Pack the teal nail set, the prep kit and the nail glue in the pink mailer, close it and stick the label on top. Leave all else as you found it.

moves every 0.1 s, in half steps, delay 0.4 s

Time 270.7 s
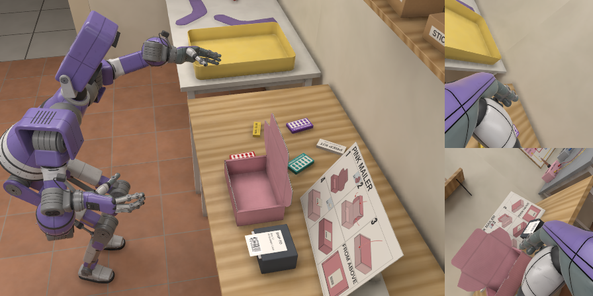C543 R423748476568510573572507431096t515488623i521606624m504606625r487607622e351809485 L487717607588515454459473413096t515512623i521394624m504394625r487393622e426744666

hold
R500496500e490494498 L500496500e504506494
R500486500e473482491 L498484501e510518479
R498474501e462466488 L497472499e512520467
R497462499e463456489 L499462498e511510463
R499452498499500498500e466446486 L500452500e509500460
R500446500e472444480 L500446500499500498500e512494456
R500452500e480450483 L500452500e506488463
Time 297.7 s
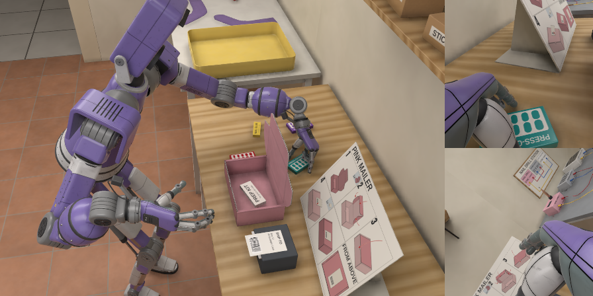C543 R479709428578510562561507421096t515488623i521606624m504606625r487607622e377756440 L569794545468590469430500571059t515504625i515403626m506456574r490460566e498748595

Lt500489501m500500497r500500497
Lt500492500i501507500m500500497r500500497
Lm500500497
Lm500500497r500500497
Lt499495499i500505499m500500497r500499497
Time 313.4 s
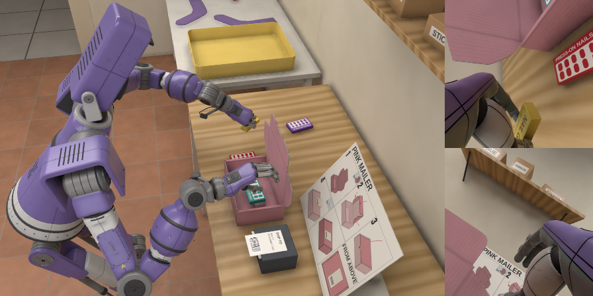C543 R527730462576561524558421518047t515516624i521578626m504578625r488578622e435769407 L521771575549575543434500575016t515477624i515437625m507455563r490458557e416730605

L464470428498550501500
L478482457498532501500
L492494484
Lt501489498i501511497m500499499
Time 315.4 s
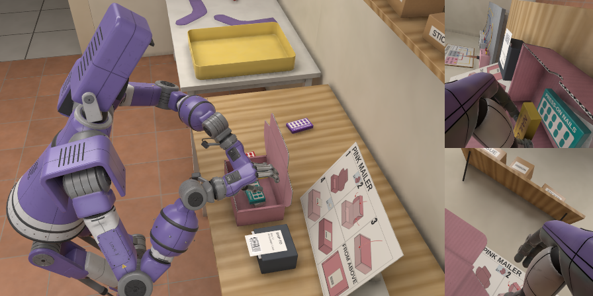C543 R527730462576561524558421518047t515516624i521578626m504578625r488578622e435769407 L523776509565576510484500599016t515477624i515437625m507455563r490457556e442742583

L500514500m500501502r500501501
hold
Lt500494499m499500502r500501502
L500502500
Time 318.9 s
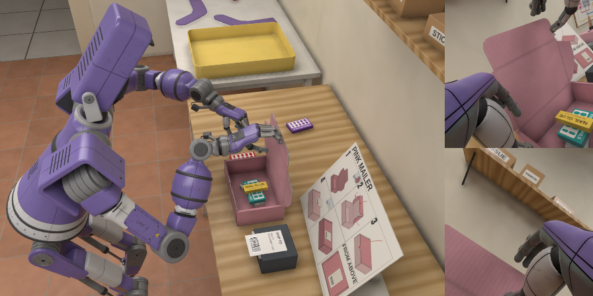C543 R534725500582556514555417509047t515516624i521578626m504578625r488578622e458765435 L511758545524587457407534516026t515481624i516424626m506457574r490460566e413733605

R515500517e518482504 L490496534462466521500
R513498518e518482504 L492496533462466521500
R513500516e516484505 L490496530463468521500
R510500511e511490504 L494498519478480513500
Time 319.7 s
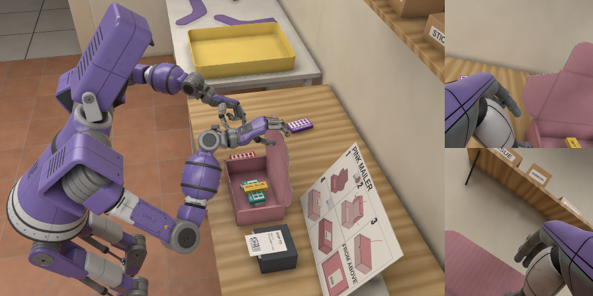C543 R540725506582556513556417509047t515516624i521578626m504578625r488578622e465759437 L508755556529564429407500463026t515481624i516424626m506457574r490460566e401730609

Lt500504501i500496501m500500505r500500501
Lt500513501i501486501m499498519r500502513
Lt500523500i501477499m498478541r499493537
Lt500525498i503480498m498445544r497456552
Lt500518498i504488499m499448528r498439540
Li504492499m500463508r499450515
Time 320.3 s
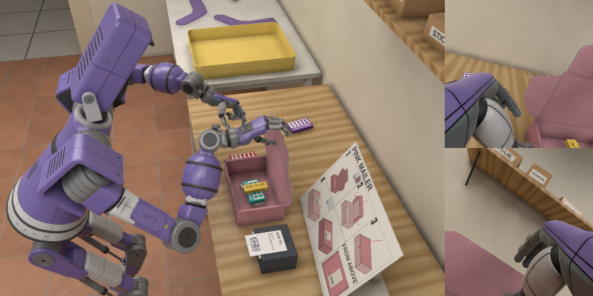C543 R540725506582556514556417509047t515516624i521578626m504578625r488578622e465759437 L508755556529564429407500462029t515484625i516421627m506457578r490460567e401730609

Lm500483499r500475500
Lm500492499r500488498
hold
R500502500 Lt500493501i500502500m500503500r500500499
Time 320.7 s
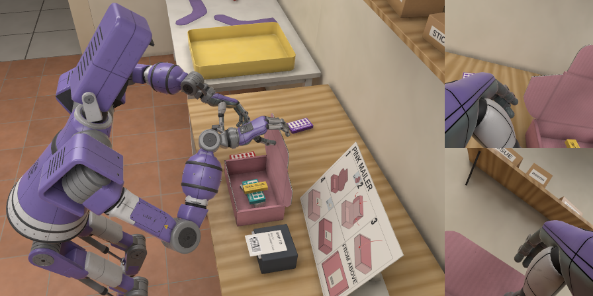C543 R540725506582556514556417509047t515516624i521578626m504578625r488578622e465759437 L508755556529564429407500462094t515511623i519398625m504405626r488412624e401730609

R504514500 L505494502t500487501i500508500m500509500r500509500
R506528499 L512486505t500484501i500510500m500512500r500511500
R504534500500502500500 L515484508t500487500i500509499m500512500r500511500
R503532501 L515484508t500487500i500509499m500512500r500511500
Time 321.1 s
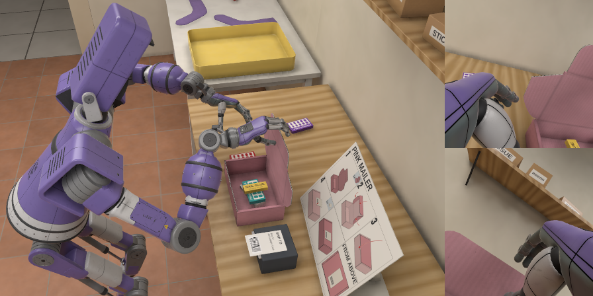C543 R540725506582556514556417509047t515516624i521578626m504578625r488578622e465759437 L508755556529564429407500462096t515512623i521396625m504394625r488394622e401730609

R505532502500500496500 L515484508t500487500i500512500m500512500r500511500
R509530500502500490500 L515484508t500493500i500513500m500512500r500511500
R504520498504500480500e480514487 L515484508t500496500i500506500m500505500r500510500
R495512498505500470500e475518486 L515484508t500498500i500505500m500505500r500505500
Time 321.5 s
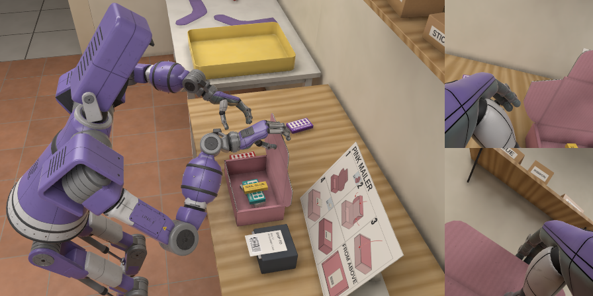C543 R541731506582556513556417509047t515516624i521578626m504578625r488578622e462761436 L511752557529564429407500462070t515494624i521409625m504409625r488408622e404730608

R490510498506500463500i500497499e471522488 L515482508i500501500m500501500r500503500
R490512498505500462500 L515484508t500501500i500501500m500501500
R492514497505500462500t500503500i500498500r500496500 L516486505t500499500i500501500m500501500
R490516498505500462500t500508499i500496500m500499500 L518490504t500493500i500504500m500503500
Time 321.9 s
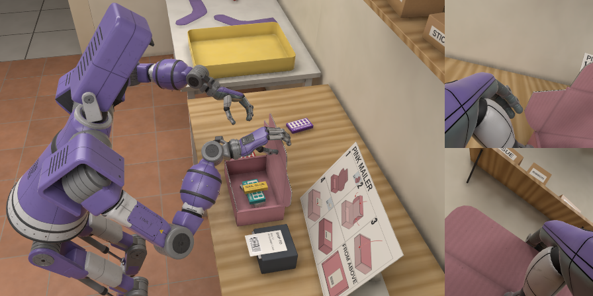C543 R542735506587546514546411507048t515516624i521579626m504578625r488578622e458765434 L514749559529564429407500462048t515484624i521421625m504420625r488422622e407730608

R486520498505500466500t500511499i500493500m500497500 L520492504t500499500i500501500m500501500
R479524497504500473500 L523496502
R471532496502498481500t500505500i500494500m500499500 L525498501
R469542496500498491500t500498500i500496500m500501500 L523498502
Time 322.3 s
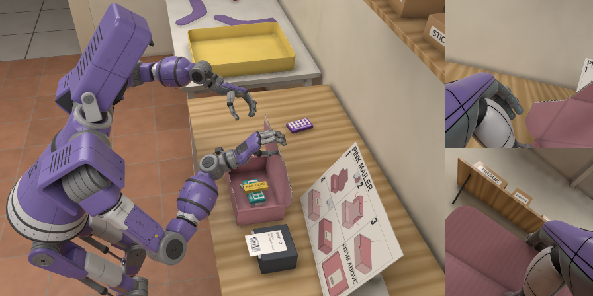C543 R539735506597520515520402503047t515517624i521581625m504578625r488576622e453768433 L517745561529564429407500462045t515483624i521423625m504422625r488423622e410731607

R473546496t500490501m500502500r500503500 L525498501
R480542496499502503500r500504500 L525498501
R485540496498502505500i500496501 L523498502
R485542496499500507500i500496501m500499500 L522498500
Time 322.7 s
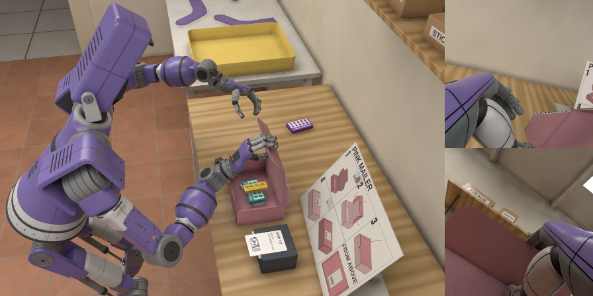C543 R534739505599503516503400500037t515526623i521580625m504575625r488575622e450770430 L522744561529564429407500463043t515482624i521424625m504423625r488423622e415732605

R489542496500500509500i500494500m500496500 L525498501
R495536498499500507500i499492500m500494500r500496499 L525498501
R500526500i499491499m500493499r500496499 L525498501
R502516499i499490499m500492499r500496499 L522500500
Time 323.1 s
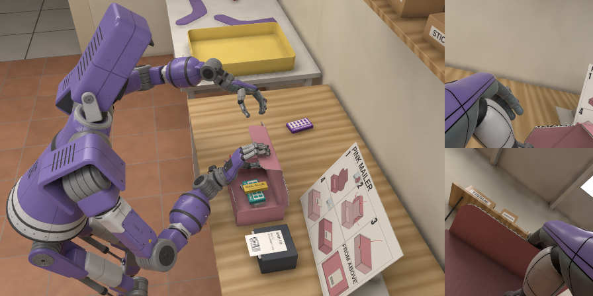C543 R529747505599505516505400501050t515517624i521582626m504582625r487582622e446772429 L527744561529564429407500463044t515482624i521424625m504423625r488423622e420734603

R496500497i500489498m500490498 L516500501
R489480496r500499500
R473464491i500493499m500494499e491500482
R462458481500500504500r500501501e484502472
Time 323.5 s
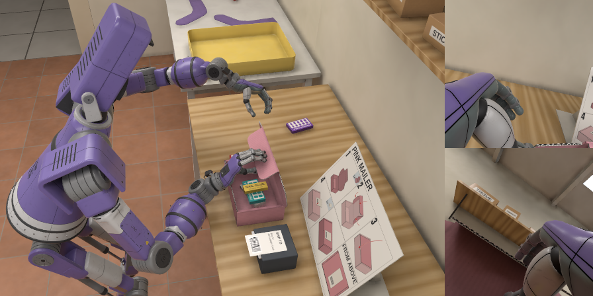C543 R527752504598507516507400501051t515516624i521581626m504582626r487579621e444772428 L532743561529564429407500463044t515482624i521424625m504423625r488423622e425734600

R470460454509496522500i500497500e472500454
R489468425520488539500i500499500m500502500e470492432
R495470411524484548500i500501501m500504501e479480414
R500474411524482553500i500502501m500504501e495464409
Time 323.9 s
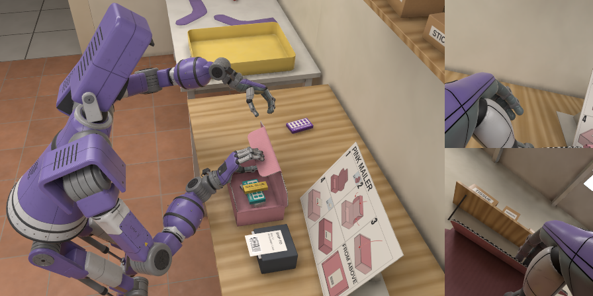C543 R523747503598509516509400501042t515516624i521573625m504574625r487577621e442773425 L534743562529564429407500462044t515482624i521424625m504423625r488423622e426734600

R510480417523482551500i500504500e509446406
R520486419523482551500i500504500m500501500e517426400
R532496421524484553500e520410401
R543502425524484553500i500502500
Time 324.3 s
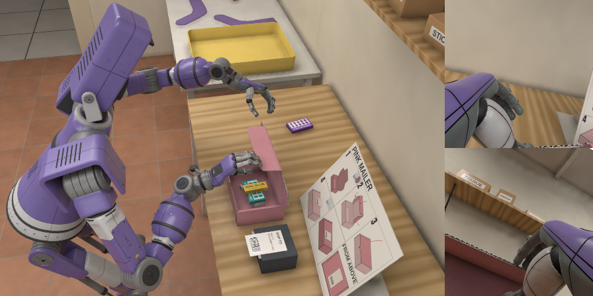C543 R520741487589535528539408490043t515516624i521572625m504576625r487578622e438768407 L533743561529564429407500462044t515482624i521424625m504423625r488423622e426734600

R549506428524482553500
R555508435524482553500
R563506451523484551500
R572508469523486551500
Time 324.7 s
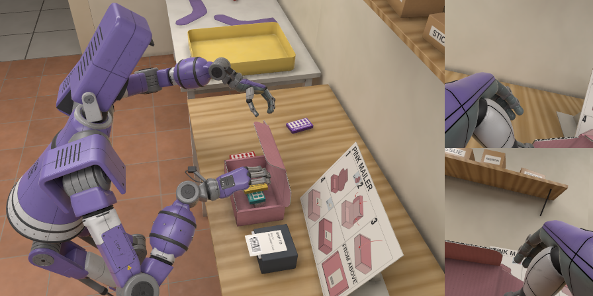C543 R525740470565559548573433483046t515516624i521577625m504577625r487578622e441749386 L533743561529564429407500462044t515482624i521424625m504423625r488423622e425734600

R584510485523484551500
R588512501522484549500 L500500500
R558508509514488533500
R521504510507494514500
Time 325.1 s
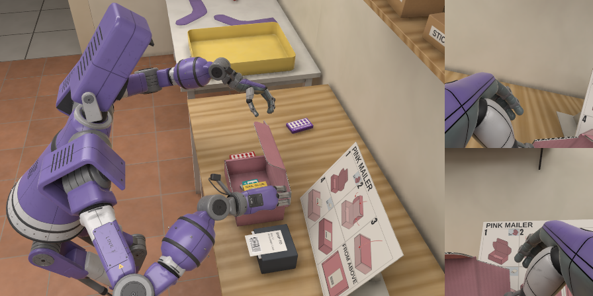C543 R536742458532568565594469485046t515516624i521577625m504577625r487578622e448731378 L533743561529564429407500462044t515482624i521424625m504423625r488423622e425734600

hold
hold
hold
hold
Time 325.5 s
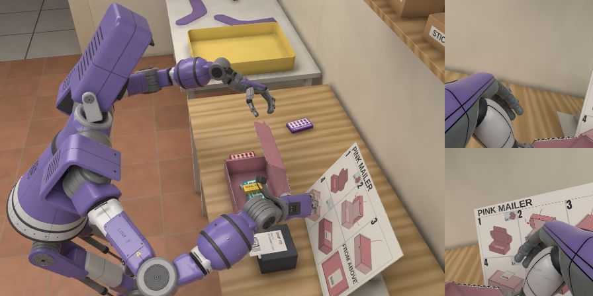C543 R550743459505564577600500493046t515516624i521577625m504577625r487578622e460730386 L534743561529564429407500462044t515482624i521424625m504423625r488423622e425734600

hold
R501502502 L501502502
hold
hold
